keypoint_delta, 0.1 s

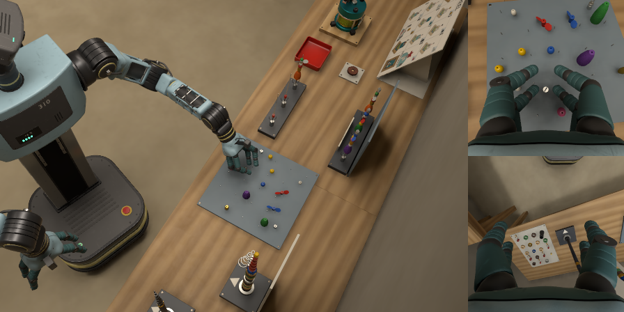R -374 1107 292, 0 100 0, 75 0 66, 112, tips 19 -66 131, 19 66 131, -19 66 131, -19 -66 131. L 113 1414 705, 53 74 -41, -61 0 -79, 23, tips 19 20 131, 19 -19 131, -19 -19 131, -19 19 131. Base. Camera 2239, 4 88 46, 100 -5 0

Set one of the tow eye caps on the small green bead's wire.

R500500500 L500508500503501503497501496t500500501i500500500r500500500 B500500500
